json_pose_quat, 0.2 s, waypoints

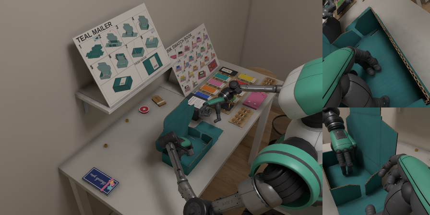R 484 -164 82, -23 66 -71, 75 59 30, 37, tips 15 11 112, 15 83 113, 6 44 74, -10 40 66, -21 39 60. L 483 52 17, 1 0 -100, 0 100 0, 48, tips 15 -15 124, 24 -78 125, 6 -77 125, -10 -40 66, -21 -39 60. Base. Camera -13 855 1112, 47 -60 -64, -80 -60 -1
{"right": {"position": [0.484, -0.164, 0.082], "rotation": [0.253, -0.357, -0.854, -0.281], "gripper": 0.037, "thumb": [0.015, 0.011, 0.112], "index": [0.015, 0.083, 0.113], "middle": [0.006, 0.044, 0.074], "ring": [-0.010, 0.040, 0.066], "little": [-0.021, 0.039, 0.060]}, "left": {"position": [0.483, 0.052, 0.017], "rotation": [0.004, -0.001, 1.000, -0.002], "gripper": 0.048, "thumb": [0.015, -0.015, 0.124], "index": [0.024, -0.078, 0.125], "middle": [0.006, -0.077, 0.125], "ring": [-0.010, -0.040, 0.066], "little": [-0.021, -0.039, 0.060]}, "base": [0.000, 0.000, 0.000]}

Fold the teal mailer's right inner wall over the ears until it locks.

{"right": {"position": [0.485, -0.177, 0.076], "rotation": [0.217, -0.305, -0.893, -0.250], "ring": [-0.010, 0.040, 0.065]}, "left": {"position": [0.483, 0.054, 0.003], "rotation": [0.000, -0.001, 1.000, 0.001], "index": [0.024, -0.079, 0.125], "middle": [0.007, -0.078, 0.125]}}
